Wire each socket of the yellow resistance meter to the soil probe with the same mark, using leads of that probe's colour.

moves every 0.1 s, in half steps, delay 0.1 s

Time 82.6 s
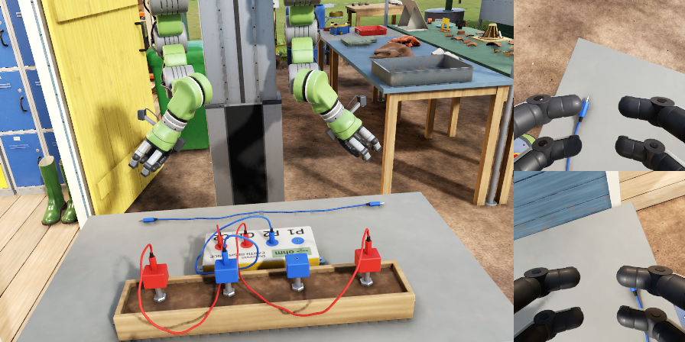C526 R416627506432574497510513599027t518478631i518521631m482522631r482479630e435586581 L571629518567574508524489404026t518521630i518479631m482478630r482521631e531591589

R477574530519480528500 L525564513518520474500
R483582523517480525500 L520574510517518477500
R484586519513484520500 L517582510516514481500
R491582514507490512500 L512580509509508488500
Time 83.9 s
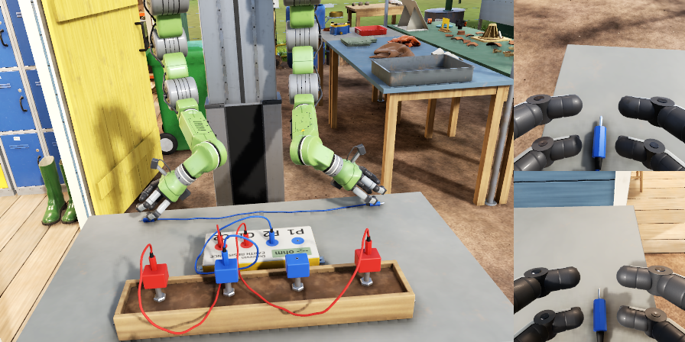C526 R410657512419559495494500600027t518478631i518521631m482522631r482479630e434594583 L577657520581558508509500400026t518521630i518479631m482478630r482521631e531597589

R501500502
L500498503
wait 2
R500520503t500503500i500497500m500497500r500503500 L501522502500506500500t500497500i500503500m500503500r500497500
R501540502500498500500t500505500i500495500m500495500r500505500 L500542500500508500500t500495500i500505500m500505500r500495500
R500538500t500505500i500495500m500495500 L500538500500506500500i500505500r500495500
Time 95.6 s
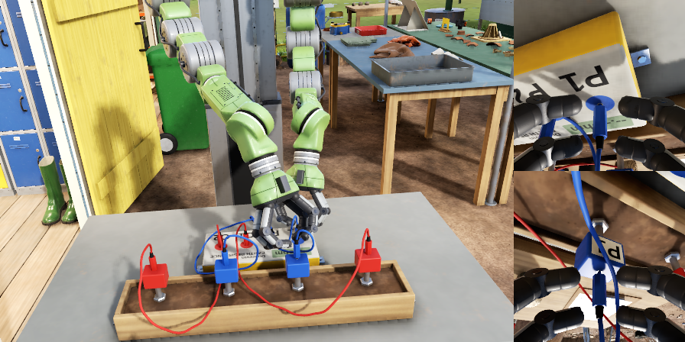C526 R511630422529584454584500554026t518479631i518521631m482521631r482479631e462558519 L516646462484587454594500467026t518521631i518479631m482479630r482521631e530591568

R496494505t500506500i500495500m500495500r500505500 L500498500492500503500t500495500i500505500m500505500r500495500
R496490508 L500496503488500504500
R496492508i500495500m500495500r500505500 L500494503490500503500t500496500i500505500r500495500
Rt500503500i500495500m500495500r500505500 Lt500497500i500505500m500505500r500495500
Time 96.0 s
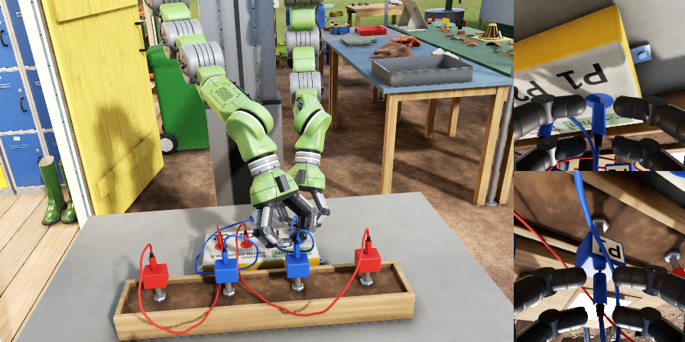C526 R511629422529584454584500554016t518484631i518516631m482516631r482484631e462559520 L517646462482584448594500467017t518516631i518484631m482484630r482516631e530592571

Ri500495500m500495500r500505500 Li500505500m500505500r500495500
Rt500503500i500495500m500495500r500505500 Lt500497500i500505500r500495500
Rt500503500i500495500m500495500r500505500 Lt500497500i500505500m500505500r500495500
Rt500504500i500495500m500495500r500505500 Lt500496500i500505500m500505500r500495500
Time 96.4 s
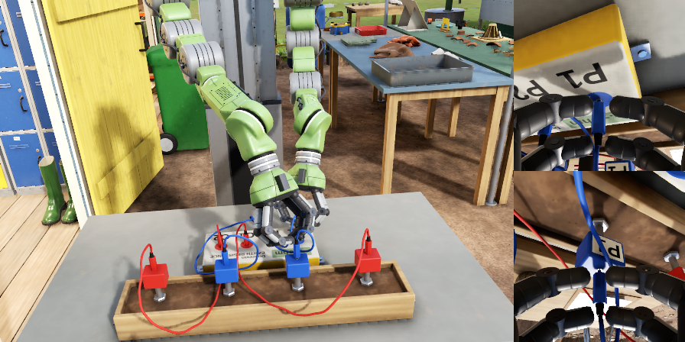C526 R511629422529584454584500554008t518487631i518511631m482511631r482489631e462558520 L517646461482584448594500467009t518514631i518489631m482488630r482512631e530592571

Rt500504500i500495500m500495500r500505500 Lt500496500i500505500r500495500
Rt500504500i500495500m500499500r500503500 Lt500496500i500505500m500505500r500495500
Rt500504500i500495500m500500499r500500499 Lt500496500i500505500m500499500r500500499
Rt500504500i500495500 Lt500496500i500506500r500500499
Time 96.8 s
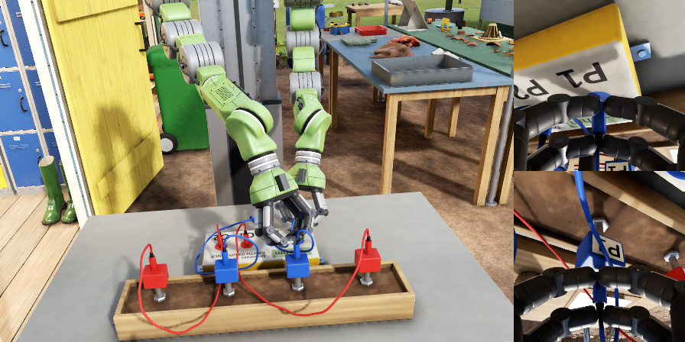C526 R511629422529584454584500554000t518492631i518506631m482510632r482491632e462558520 L517646461482584448594500467000t518509631i518494631m482491631r482509632e530592571

Rt500505500i500494500 Lt500495500i500506500m500499499
Rt500505499 Li500505499
Rt500506499 Lt500494499
Rt500507498 Lt500494499
Rt500505496i500492494m500495497r500505497 Lt500493498
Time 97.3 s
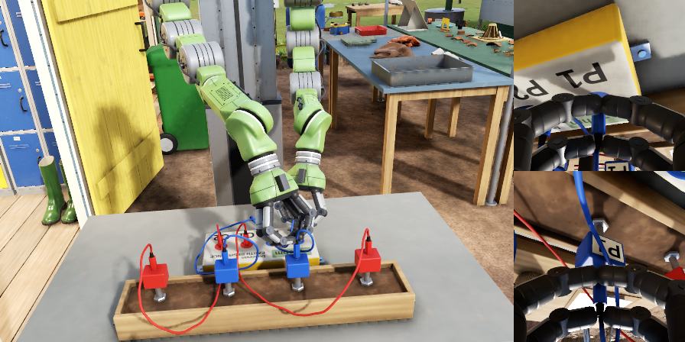C526 R511629422529584454584500554000t518494633i518506634m482510631r482490631e462558520 L517646461482584448594500467000t518506633i518494633m482489631r482510631e530592571

Rt500512490i500480485m500483490r500517490 Lt500496496i500508495m500504498r500495498
Rt500520482i500469472m500473479r500527479 Lt500488490i500520485m500516490r500484490
Rt500524477i500465463m500467470r500532471 Lt500481483i500531473m500526480r500474479
Ri500465464m500467469r500532470 Lt500476478i500536463m500532471r500468470
hold
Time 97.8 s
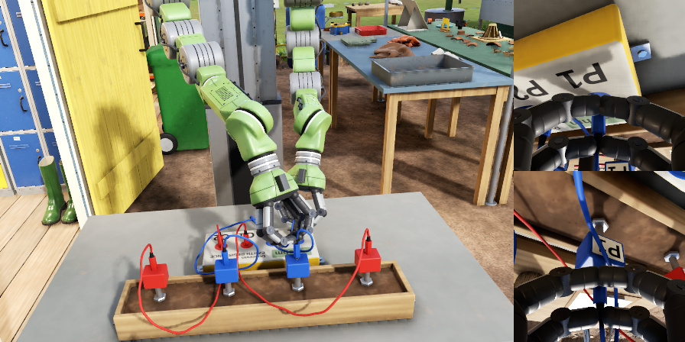C526 R511629422529584454584500554000t518495631i518504632m482509631r482491630e462558520 L517646461482584448594500467000t518505631i518496632m482490630r482509630e530592571

R498502504 L497502502m500532471
R498508504 L497506502i500535465
R496516505 L500514503
R496526505 L500522503
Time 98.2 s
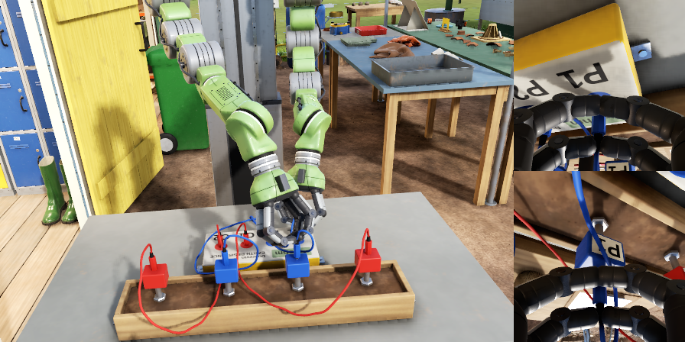C526 R511630422530583454584500554000t518495631i518504632m482509631r482491630e462558520 L516646461482583448594500467000t518505631i518496632m482490630r482509630e530592571

R495536504 L500530503
R495542504m500467470 L500536503
R496546505 L500540503
R496548505r500533473 L500540503
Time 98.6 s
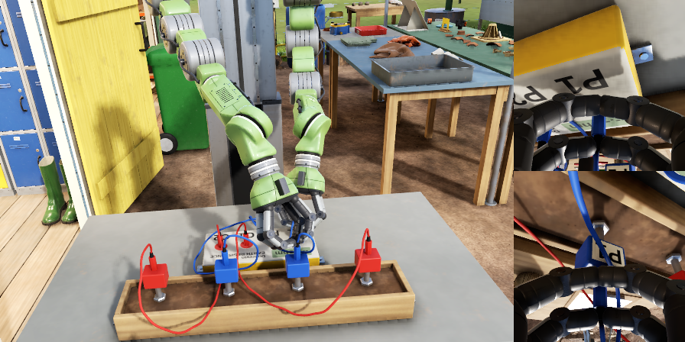C526 R511632422531582452584500554000t518495631i518504632m482510629r482491629e463556518 L516648461482582446595500467000t518505631i518496632m482490630r482509630e530593571

R495548506m500467472 L500542503
Rm500467474r500533475 Lm500532472
Rt500521480i500467467m500468476r500531477 Lr500467472
Rt500518484i500471474m500472482r500527483
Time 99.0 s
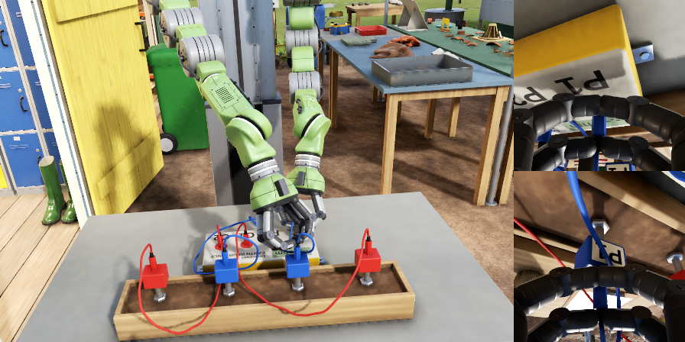C526 R511632422531582451584500554000t518495631i518504632m482510628r482491628e463555517 L516648461482582445595499468000t518505631i518496632m482490629r482509629e530593571

R495542506t500515486i500475477m500474485r500525485 L500538503t500477479i500534465m500532473r500468472
R496524505t500505492i500487487m500484492r500515493e497524512 L500524500t500487488i500523479m500522484r500478484
R498506504t500484501i500512500m500506503r500493504 L499510498t500510499i500495497m500498499r500503499
R498504504t500469504i500533503m500522505r500477506 L499506498t500526503i500472502m500478504r500523504
Rt500469505i500535505m500527505r500472505 Lt500527504i500469503m500473505r500528505
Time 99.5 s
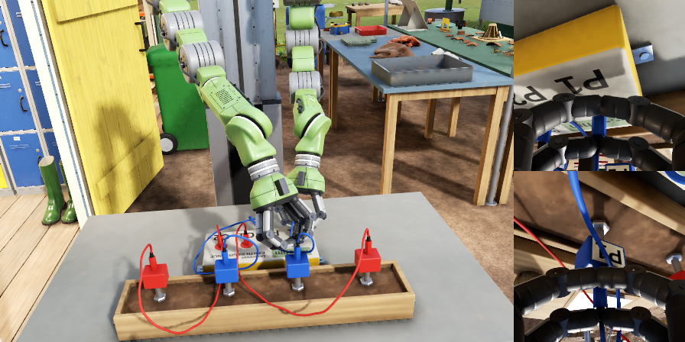C526 R511632421530583453584500554014t518482631i518512631m482512629r482487630e462560519 L516648461482583448595500467005t518513630i518492630m482489628r482511628e530592571

R498502507501500502500t500480502i500526503m500529505r500474504 Lt500521504m500470506r500528506
Rt500494500i500511500m500513501r500489501 L499494508t500509501m500486502r500512502
R490482520i500502500m500502500r500498500 L502480519m500497500r500503500
R479472531t500501500 L505468526r500498500
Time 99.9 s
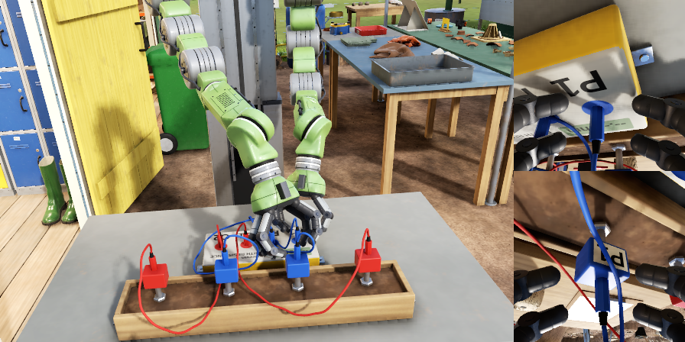C526 R511632422529584454584500554058t518463634i518537634m482538634r482464634e462563521 L517648461482584448594500467051t518534634i518466634m482463634r482536634e530592572

R458466544t500501500i500499500 L505452534m500503500
R444460552t500501500i500499500 L505438539r500499500
R435462554t500501500i500499500 L501430537
R433464554t500501500 L497426532
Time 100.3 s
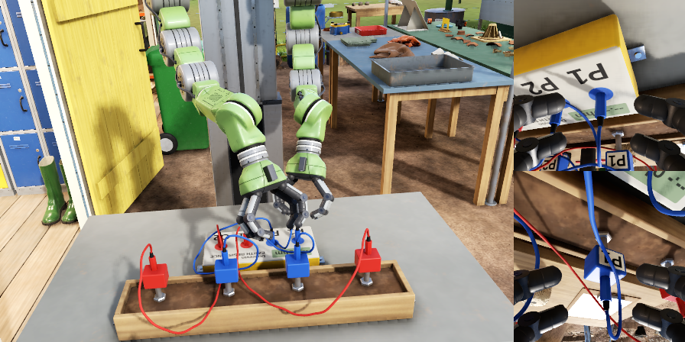C526 R500624432529584454584501554056t518464634i518536634m482535634r482465634e454576534 L518635469482583448594500467053t518534634i518466634m482466634r482535634e531590579

R431466552i500499500 L495424526
R432468549t500501500i500498500 L494424522
R443468538 L493430518
R459468529i500499500 L494440512
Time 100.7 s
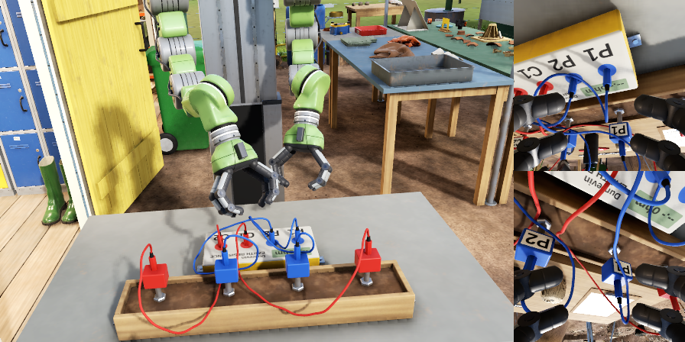C526 R488618442529583454584501554054t518465634i518535634m482535634r482465634e446582543 L517621474482584448595500467053t518534634i518466634m482466634r482535634e531587581

R475472517 L496456508
R486480508 L500472503
R495490504 L500486500
hold
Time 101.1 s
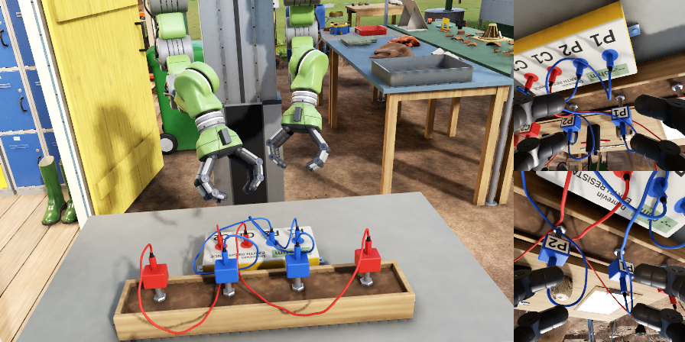C526 R483613444529584454584501554053t518465634i518534634m482535634r482465634e444582545 L516613475482584448594500467053t518534634i518466634m482466634r482535634e531585580

hold
R500498503
hold
hold
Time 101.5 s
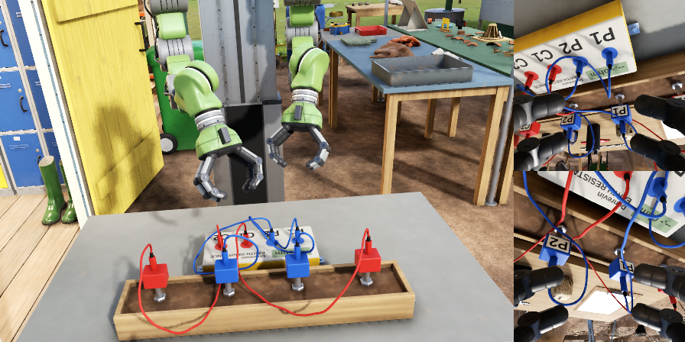C526 R483612444529584454584501554053t518465634i518534634m482535634r482465634e445582545 L516613475482584448594500467053t518534634i518466634m482466634r482535634e531585580

hold
hold
L500498503
hold
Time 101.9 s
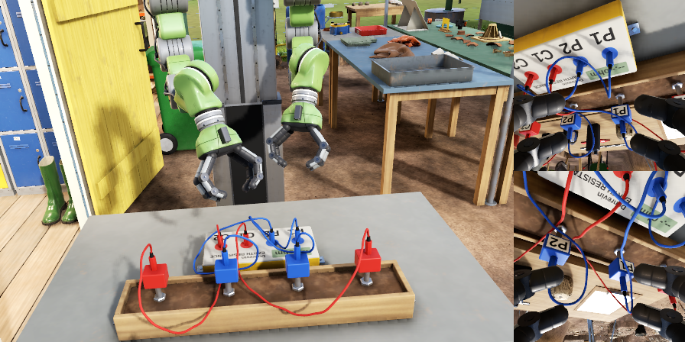C526 R483612444529584454584501554053t518465634i518534634m482535634r482465634e445582545 L516613475482584448594500467053t518534634i518466634m482466634r482535634e531585580

hold
hold
hold
hold
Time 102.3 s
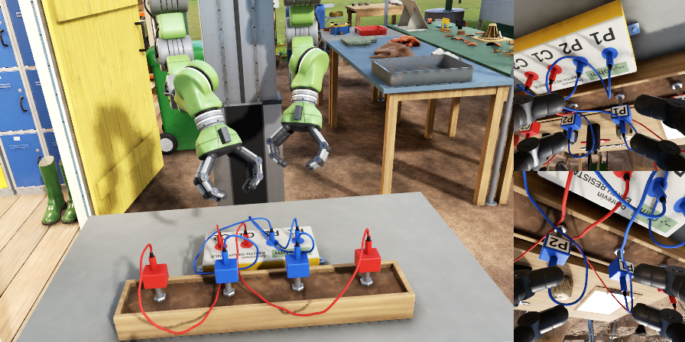C526 R483612444529584454584501554053t518465634i518534634m482535634r482465634e445582545 L516613475482584448594500467053t518534634i518466634m482466634r482535634e531585580

done
